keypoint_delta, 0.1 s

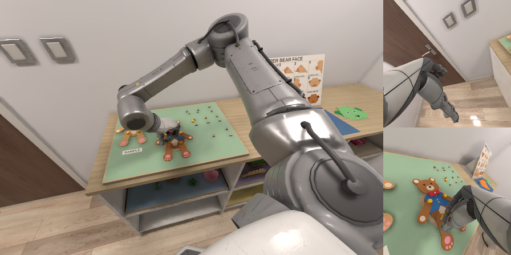R -95 445 407, 0 100 0, 73 0 69, 0, tips 18 39 122, 19 61 124, 7 48 73, -11 45 65. L -594 166 122, 0 100 0, 58 0 -82, 104, tips 9 10 133, 25 -112 135, 6 -113 135, -11 -113 131. Base. Head -35 42. Camera 500, 0 67 74, 100 0 0

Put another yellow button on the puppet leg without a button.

Rt499503499i501496498m500500499r500500500 L500500500500500500500500500 B500500500
